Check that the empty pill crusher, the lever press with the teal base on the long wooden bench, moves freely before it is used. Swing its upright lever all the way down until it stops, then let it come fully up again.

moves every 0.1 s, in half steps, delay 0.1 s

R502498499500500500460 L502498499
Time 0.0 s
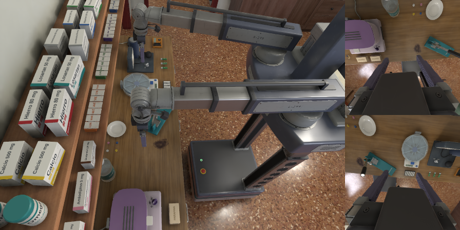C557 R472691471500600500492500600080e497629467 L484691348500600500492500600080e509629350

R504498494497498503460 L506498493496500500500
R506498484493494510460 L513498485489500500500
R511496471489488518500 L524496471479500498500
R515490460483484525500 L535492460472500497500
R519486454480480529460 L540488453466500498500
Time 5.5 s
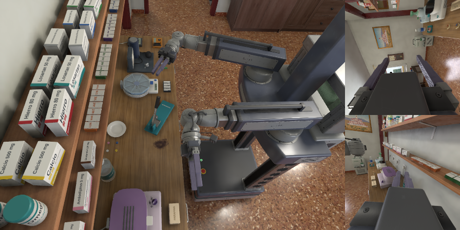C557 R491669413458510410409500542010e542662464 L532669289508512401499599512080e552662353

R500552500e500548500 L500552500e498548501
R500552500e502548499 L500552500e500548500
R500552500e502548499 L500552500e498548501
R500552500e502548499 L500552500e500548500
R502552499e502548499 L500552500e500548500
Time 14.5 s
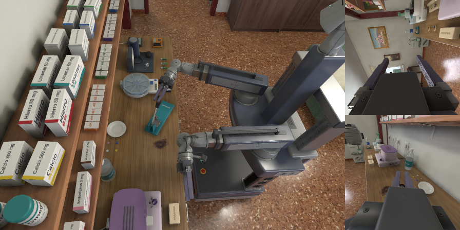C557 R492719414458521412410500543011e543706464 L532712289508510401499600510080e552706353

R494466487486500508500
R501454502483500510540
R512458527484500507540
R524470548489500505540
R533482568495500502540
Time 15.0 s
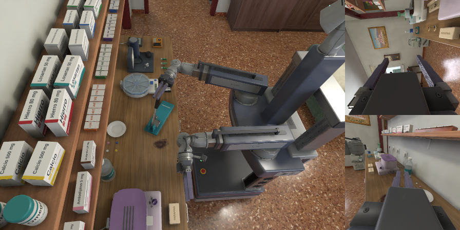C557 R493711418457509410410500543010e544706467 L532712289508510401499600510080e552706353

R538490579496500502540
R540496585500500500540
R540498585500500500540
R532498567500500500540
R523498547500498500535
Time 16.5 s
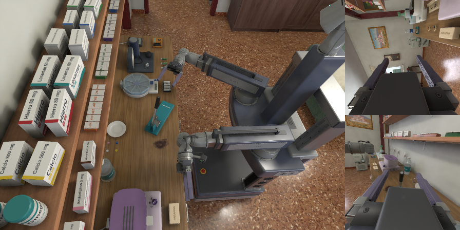C557 R504710440457507410410500543080e553706485 L532712289508510401499600510080e552706353

hold
hold
hold
hold
hold
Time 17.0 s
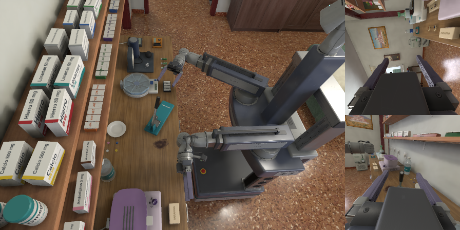C557 R504710440458507410410500543080e553706485 L532712289508510401499600510080e552706353

hold
hold
hold
hold
hold
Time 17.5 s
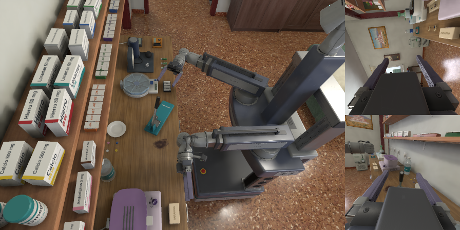C557 R504710440458507410410500543080e553706485 L532712289508510401499600510080e552706353

done
